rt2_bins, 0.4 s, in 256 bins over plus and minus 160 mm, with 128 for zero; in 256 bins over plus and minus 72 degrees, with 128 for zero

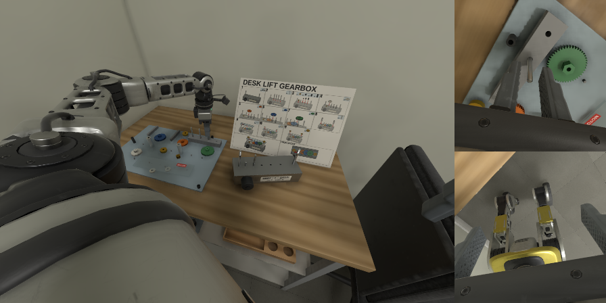R 300 -100 324, 0 0 -100, 0 -100 0, 110. L 426 510 76, 0 0 -100, -67 -75 0, 22. Base. Head 45 43. Camera 99 59 468, 52 52 -68, 71 -71 0

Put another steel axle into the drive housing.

0 128 128 128 128 128 128 0 128 128 128 128 128 128 254 128 128 128 128 128
